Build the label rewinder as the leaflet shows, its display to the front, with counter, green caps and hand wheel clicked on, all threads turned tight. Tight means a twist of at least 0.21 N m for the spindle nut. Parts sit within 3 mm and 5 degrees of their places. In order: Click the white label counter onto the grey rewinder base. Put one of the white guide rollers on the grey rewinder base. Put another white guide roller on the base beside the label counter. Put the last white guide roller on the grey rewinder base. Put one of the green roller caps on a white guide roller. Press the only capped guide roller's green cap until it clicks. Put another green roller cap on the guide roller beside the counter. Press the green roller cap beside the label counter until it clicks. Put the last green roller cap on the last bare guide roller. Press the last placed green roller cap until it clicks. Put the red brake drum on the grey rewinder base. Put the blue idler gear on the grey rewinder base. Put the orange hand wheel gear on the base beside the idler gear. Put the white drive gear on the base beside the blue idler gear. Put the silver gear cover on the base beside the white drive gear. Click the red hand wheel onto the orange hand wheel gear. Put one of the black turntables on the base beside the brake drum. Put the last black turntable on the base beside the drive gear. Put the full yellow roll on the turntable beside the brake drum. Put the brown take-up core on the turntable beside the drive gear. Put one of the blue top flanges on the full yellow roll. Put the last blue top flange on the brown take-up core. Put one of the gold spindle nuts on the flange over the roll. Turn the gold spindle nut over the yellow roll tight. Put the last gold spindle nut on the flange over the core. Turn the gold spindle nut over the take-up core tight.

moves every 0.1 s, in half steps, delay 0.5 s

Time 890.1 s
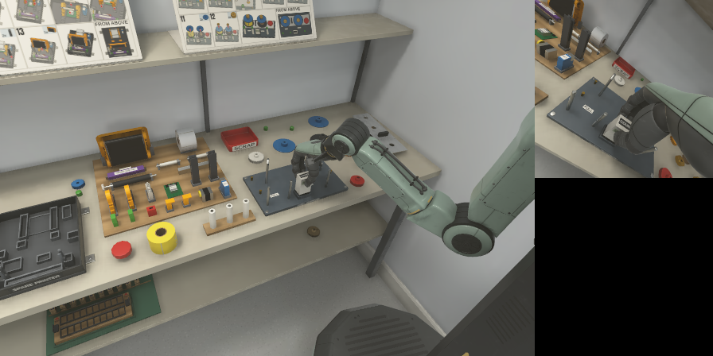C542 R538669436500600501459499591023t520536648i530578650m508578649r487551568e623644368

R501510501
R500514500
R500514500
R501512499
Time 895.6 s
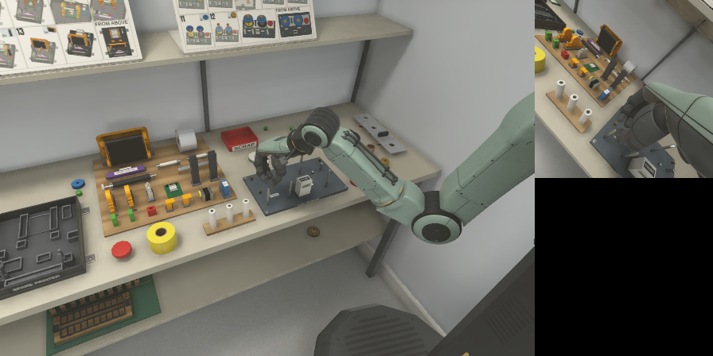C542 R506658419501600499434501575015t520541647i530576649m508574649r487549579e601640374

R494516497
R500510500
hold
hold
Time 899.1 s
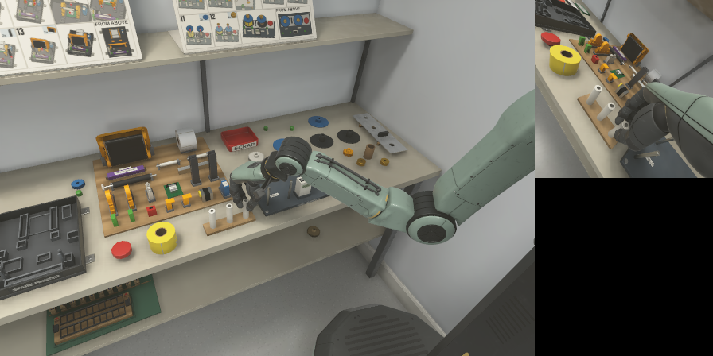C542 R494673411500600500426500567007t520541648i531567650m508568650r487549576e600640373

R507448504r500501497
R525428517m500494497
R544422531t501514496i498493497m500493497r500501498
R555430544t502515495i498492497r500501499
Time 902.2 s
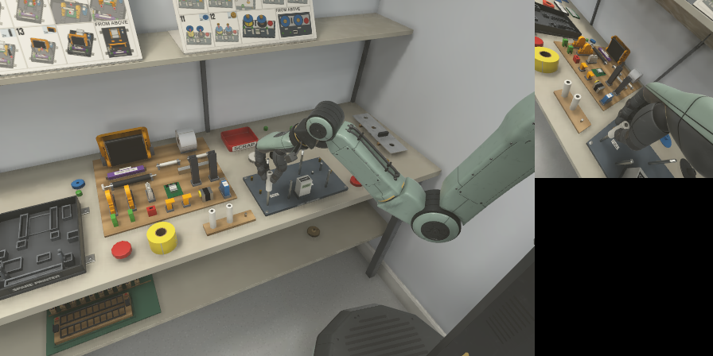C542 R510659423499600501426499567006t520542648i531567650m508568650r487551568e607642374

R500512500
R500506500t501514496m500492496
hold
hold
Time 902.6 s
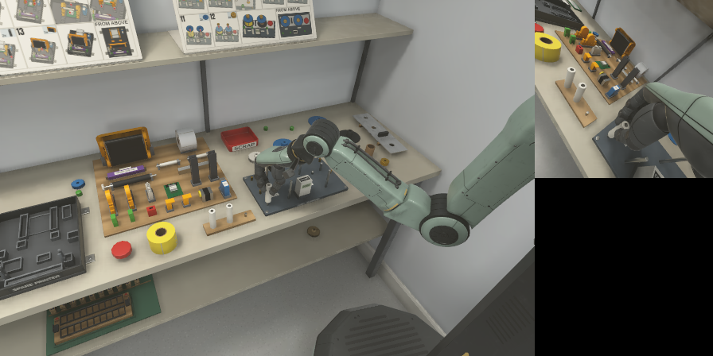C542 R510670423499600501426499567007t520542648i531567650m508568650r487551568e610642372

Rt500507498i499496499m499496498
Rt500501500i500501500m499500500
Rt500500499m500501500
Rt500499500i500501500
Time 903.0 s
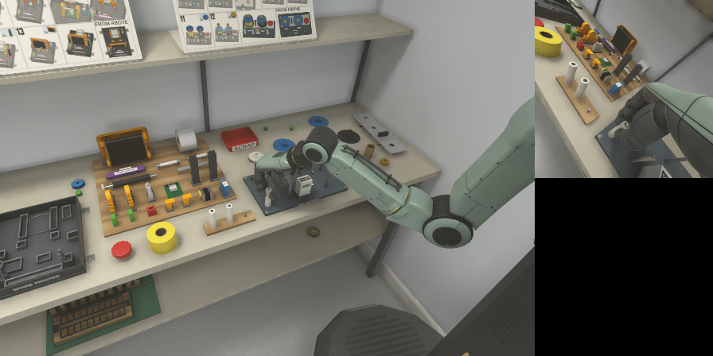C542 R511673423499600501426499567007t520542648i531567650m508568650r487551568e611642372

Ri500501500m500501500
Rt500499500i500501500m500501500
Rt500496500i500505500m500506500r500500501
Rt500495500i500509499m500508500r500498505
Rt500497500i500507500m500506500r500497508
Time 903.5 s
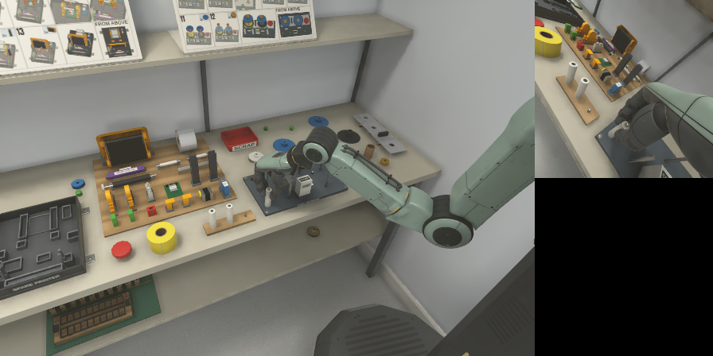C542 R511673423499600501426499567010t520540648i531568650m508569650r487551568e611643372

Ri500503500m500502500r500498508
Rt500501500m500499500r500499506
Rt500501500r500500504
hold
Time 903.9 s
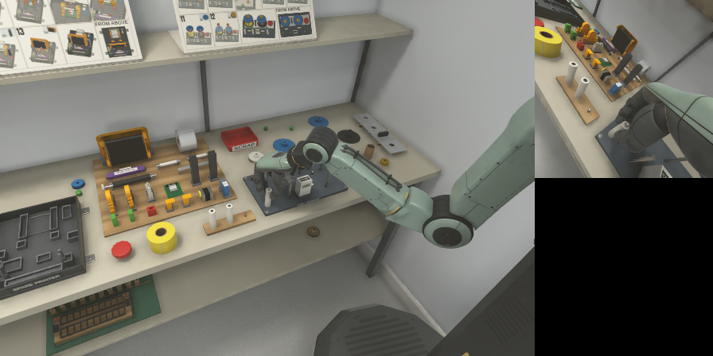C542 R511673423499600501426499567016t520537649i531571650m508573650r487551568e611643372

hold
R494482497
R484462491m500501500
R459454477
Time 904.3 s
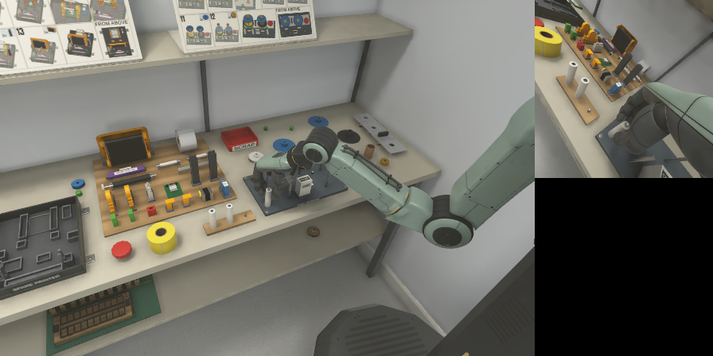C542 R511673423499600501426499567021t520536649i531576650m508576650r487548579e611643372

R436458464499502499500
R421464456i500501500
R418472454499500499500
R427480456
R438486461
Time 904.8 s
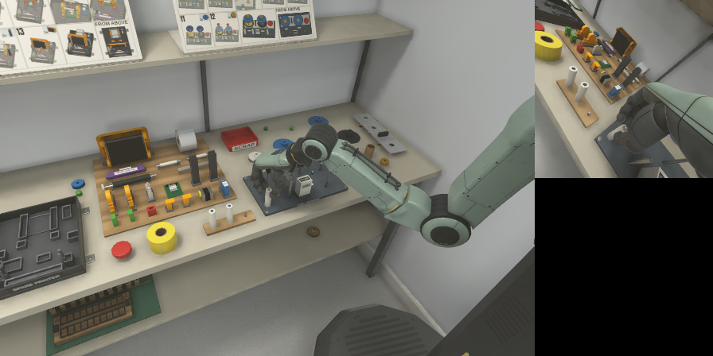C542 R508667421499600501426499567021t520536649i531576650m508576650r487548579e606642373

R459500471
R475514483
R490518494
R499512499
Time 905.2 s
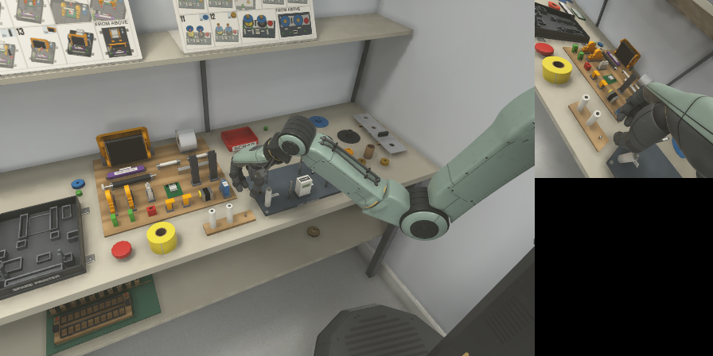C542 R491660412500600500427500568022t520536649i531577650m508577650r487548579e591637374

hold
R500502500
hold
R500500500
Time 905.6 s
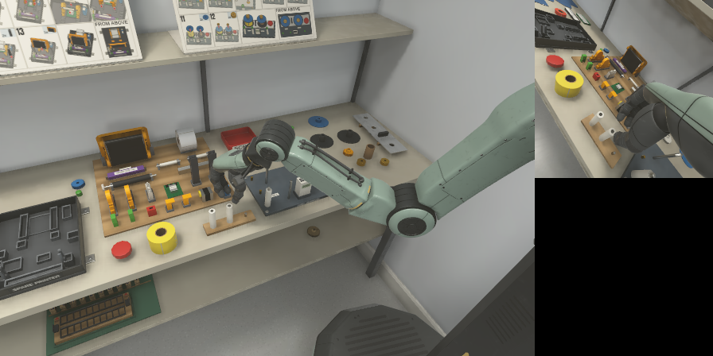C542 R483661406500600500427500568022t520536649i531577650m508577650r487548579e586635373

hold
hold
R501510499
R501522499
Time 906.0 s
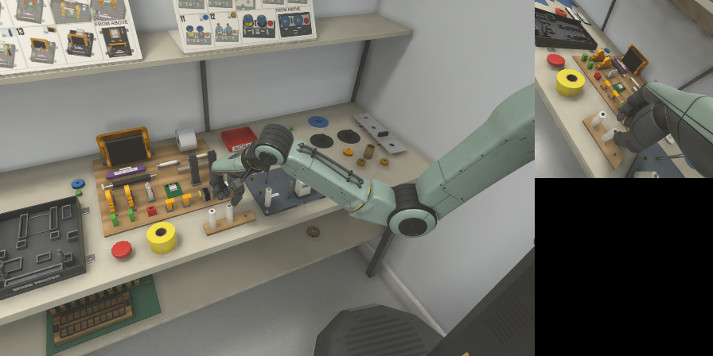C542 R483663406500600500427500568022t520536649i531577650m508577650r487548579e587636373

R501530499
R501532499
R501530499
R500524500
R501518501
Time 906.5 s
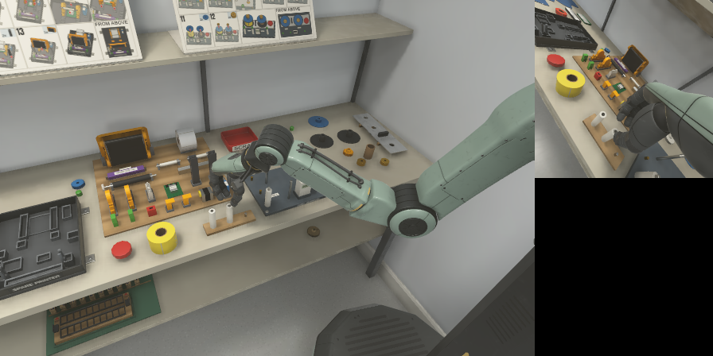C542 R483664406500600500426500568022t520536649i531577650m508577650r487548579e588636373

R501512501
R500506500
hold
hold
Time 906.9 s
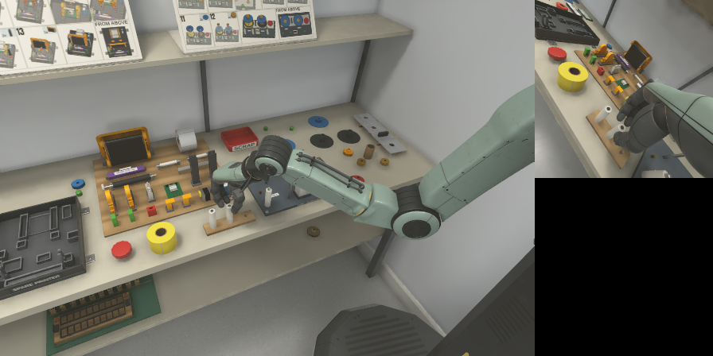C542 R483670406500600500427500568022t520536649i531577650m508577650r487548579e589637373

Rt500501500i500498500m500498500
Rt500504500i500494500m500495500
Rt500504500m500495500
Rt500504500i500494500m500495500
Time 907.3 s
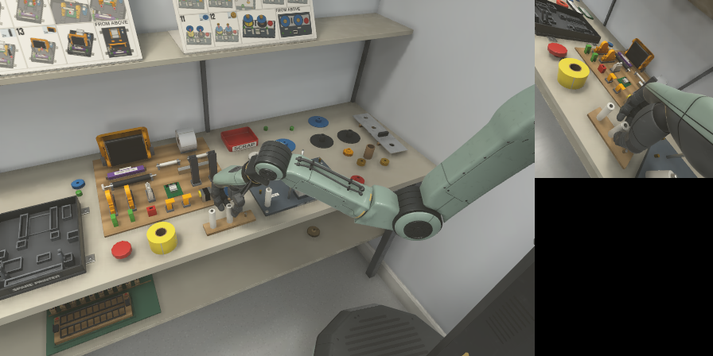C542 R483673406500600500426500568022t520536649i531577650m508577650r487548579e590637373

Rt500504500i500494500m500495500
Rt500504500i500494500m500495500
Rt500499500m500500499
Rt500506498i499497498m500498498
Rt501512496i499496497m500495497r500500497
